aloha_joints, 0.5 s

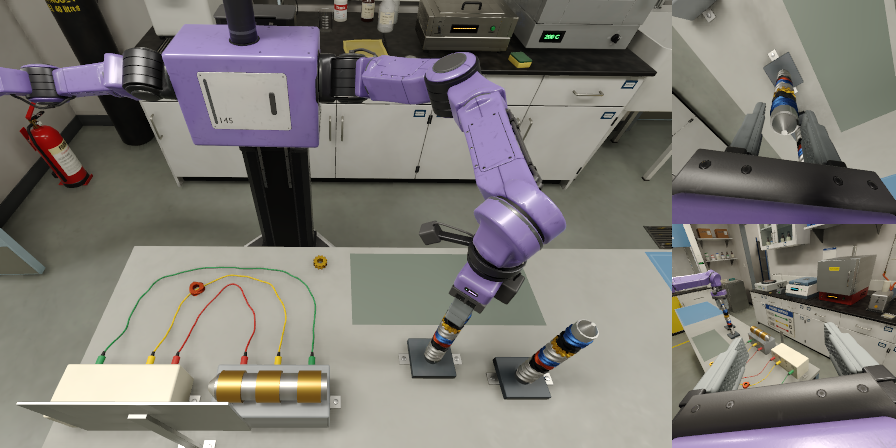R joints 141 106 75 89 -4 -90 147, 435 -500 1259, 65 76 -7, 76 -64 9, 94. L joints 120 43 53 54 80 111 -160, 613 424 1054, 0 0 -100, -77 63 0, 45. Torso joints 731. Base. Camera 877 216 1562, -64 0 -76, -2 100 1
[2.090, 0.744, 0.933, 0.945, 1.397, 1.934, -2.801, 0.48, 2.454, 1.857, 1.304, 1.553, -0.075, -1.563, 2.560, 1.00, 0.731, 0.000, 0.000, 0.000]

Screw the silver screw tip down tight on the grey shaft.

[2.062, 0.760, 0.997, 0.949, 1.337, 1.962, -2.213, 0.48, 2.454, 1.858, 1.303, 1.554, -0.075, -1.563, 2.559, 1.00, 0.731, 0.000, 0.000, 0.000]
